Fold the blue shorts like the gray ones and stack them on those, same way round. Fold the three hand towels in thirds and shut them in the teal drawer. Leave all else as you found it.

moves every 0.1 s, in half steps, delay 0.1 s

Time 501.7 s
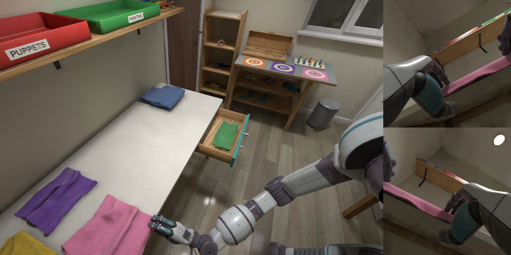C543 R471721316406517530484402507050t522524653i530594655m505596655e620707356 L450719266415517549516598493050t522476653i530407654m506404654e607713224

R506496499t500510498i500493498m500496499 L504494499m500499500
R506496499t500501500i500496500m500498500 L504494499t500497500i500504500
R505494497t500502500i500494500m500495500 L504494499t499496500i500506500
R503496497t500500501m500493500 L504494499t499496500i500506500
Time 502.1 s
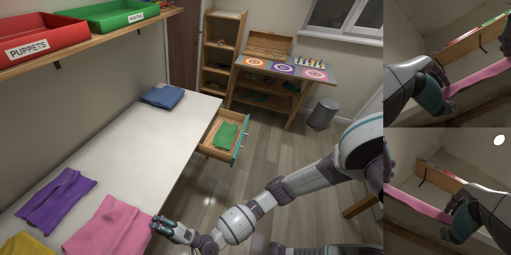C543 R473720316406518530484402507043t521528653i530590655m505593654e622707356 L451718266415517549516598493044t522472653i530412655m506403654e608713224

R502494500t500503501i500494500m500490500 L502492500t500496500i500505500
R500494500t500506500i500495500m500489500 L502494500t500496500i500506500
R502494500t500504500i500494500m500495500 L500494498t500496500i500506500
R502494500t500504500i500494500m500494500 L501494498t500496500i500506500
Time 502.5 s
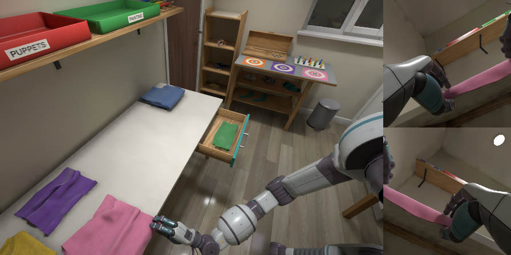C543 R473719316406517530484402507030t522533653i530584655m505584655e622707356 L451716266415517549516598493035t521467653i530420655m506403654e608713223

R502494500t500504500i500494500m500494500 L500494500t500495500i500505500
R500494500t500507500i500494500 L502494500i500505500
R500494500t500505500i500494500m500494500 L500494500t500496500i500504500
R502494500t500504500i500494500m500493499 L502494500t500496500i500505500
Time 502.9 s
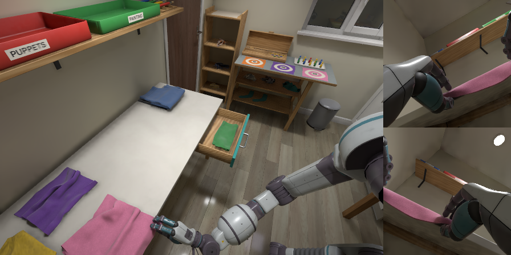C543 R473717316406517530484402507018t522539653i530577655m505579655e623707357 L451715266415517549516598493028t522462653i530426655m506403654e609713223

R501494498t500504500i500494500m500493499 L500494500t500496500i500504500
R501494498t499504500i500493499m500493499 L501494498t500496500i500506500
R500494500t499505500i500493500m500494500 L501494498t500496500i500506500
Rt500505500i500494500m500495500 Lt500496500i500507500
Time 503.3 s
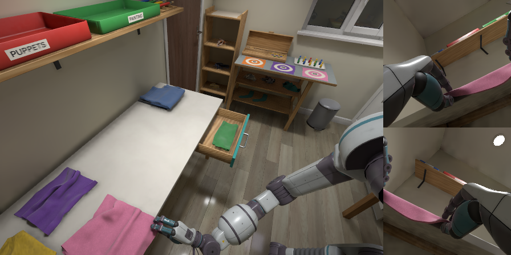C543 R473716316406517530484402507006t521543653i530569655m505571655e623707357 L451714266415517549516598493020t522458653i530431655m506403654e609713222

Rt500505500i500495500m500494500 Lt500496500i500507499
Rt500506500i500493499m501494500 Lt500495499i500507498
Rt500507499m501493499 Lt500494499
Rt501511497i499492498m501495498 L498500500t500493498i500507498m500502500
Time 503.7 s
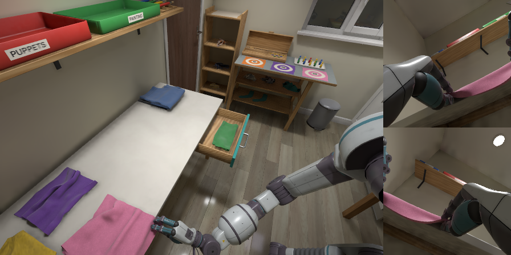C543 R474716316406517530484402507002t521544655i531565656m506567656e623707357 L452713266415517549516598493018t522457654i530434656m506403654e609713222

R498502500t503526491i498482493m501489495 Lt502480493i499516494m500506499
Rt504539483i498474488m501485492 Lt503467486i498525489m500511498
Rt505542481i498472487m501484492 Lt504462482i498528486m500512497
Lt504462483i498528487
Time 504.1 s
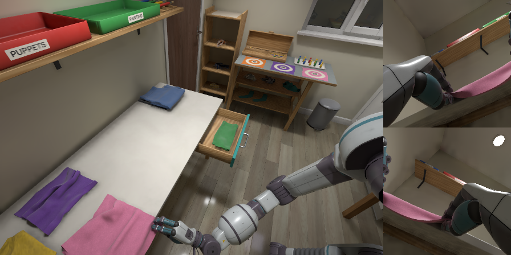C543 R474716316406517530484402507000t521546654i530563655m506566656e623707357 L451713266415517549516598493010t522454653i531436655m506413652e609713222

Lm500505499
Lt504462483i497529486
Lt505462483m500502500
L500500500t505461482
R498492500 L500492500500500498500m500502500
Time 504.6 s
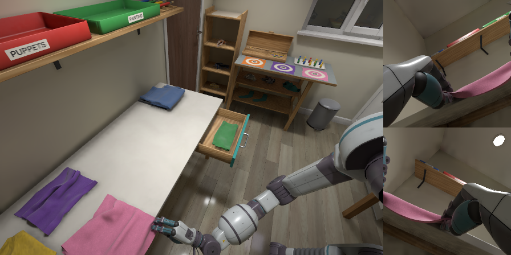C543 R474716316406517530484402507000t522545654i531563655m507565655e623707357 L451713266415517549516598493006t522453653i531435656m506418651e609713222

R498480500500498498500 L498482499
R497470503499498496500 L498474499498500499500
R497466505 L498470499497500497500
R499462504500500498500 L498464500499500496500t504461482
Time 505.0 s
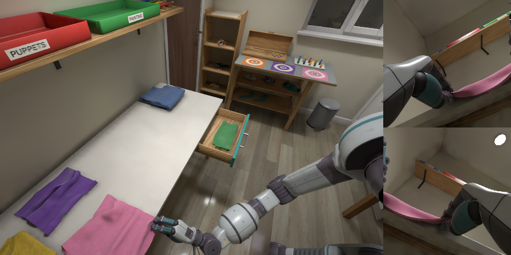C543 R473712316406519529483402507000t522545654i531563655m507565655e624707358 L451710265415518549517598492005t522453653i531435656m506420651e610712220

R499458504497500497500 L498460500499500496500
R497452505497500495500 L496452501499500496500
R494444508497500495500 L493444504497500495500
R490436509499500494500 L490436509497500495500
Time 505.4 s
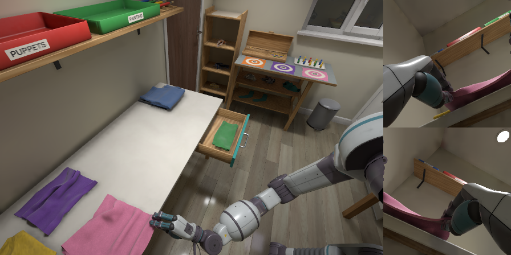C543 R473702317407522529479403509000t522545654i531563655m507565655e626708359 L450700266416522549520598491005t522453654i531434656m506420651e609711213

R486430512499500494500 L486430512497500495500
R485424514496500493500 L483424515497500495500
R484418517496500493500 L482418517496500493500
R484416519497498495500 L482414519498500492500
